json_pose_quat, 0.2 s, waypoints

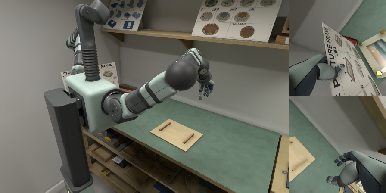R 480 -318 1225, 0 0 -100, 100 9 0, 41, tips 12 13 105, 20 66 105, 5 66 105, -8 34 55. L 283 577 1172, -21 -2 -98, -96 -17 21, 0, tips 30 -49 97, 18 -45 104, 4 -35 99, -9 -36 47. Base. Camera -275 -745 1617, 59 68 -43, 76 -65 -1
{"right": {"position": [0.480, -0.318, 1.225], "rotation": [0.002, 0.673, 0.740, 0.001], "gripper": 0.041, "thumb": [0.012, 0.013, 0.105], "index": [0.020, 0.066, 0.105], "middle": [0.005, 0.066, 0.105], "ring": [-0.008, 0.034, 0.055]}, "left": {"position": [0.283, 0.577, 1.172], "rotation": [0.078, 0.761, -0.639, -0.075], "gripper": 0.000, "thumb": [0.030, -0.049, 0.097], "index": [0.018, -0.045, 0.104], "middle": [0.004, -0.035, 0.099], "ring": [-0.009, -0.036, 0.047]}, "base": [0.000, 0.000, 0.000]}

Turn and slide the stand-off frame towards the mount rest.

{"right": {"thumb": [0.012, 0.012, 0.105], "ring": [-0.008, 0.034, 0.056]}, "left": {"position": [0.284, 0.585, 1.177], "rotation": [0.077, 0.761, -0.639, -0.075], "thumb": [0.018, -0.059, 0.092], "index": [0.017, -0.036, 0.100]}, "base": [0.000, 0.001, 0.000]}
